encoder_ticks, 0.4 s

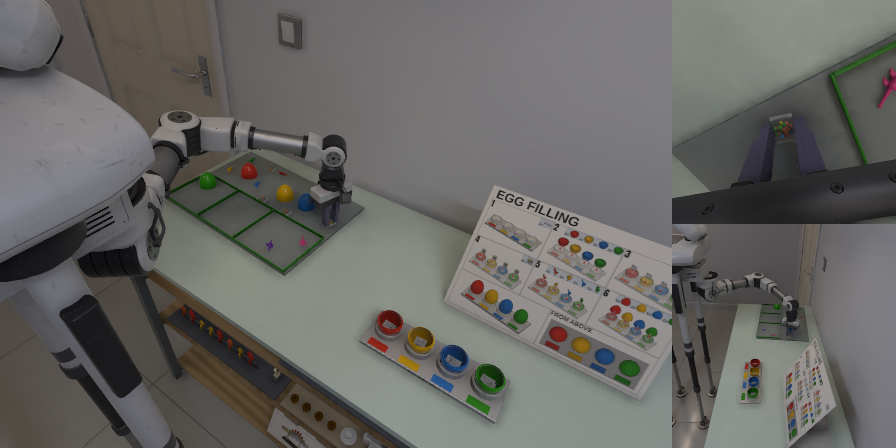R joints -41 92 98 96 89 82 52, 770 -59 27, 0 0 -100, -96 29 0, 22. Torso joints 632. Base. Camera 43 -550 761, 64 41 -65, 58 -82 5
1580,3096,3162,3140,3060,2982,2641,22,632,0,0,2048

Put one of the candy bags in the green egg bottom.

1604,3147,3106,3165,3002,3025,2582,18,632,0,0,2048
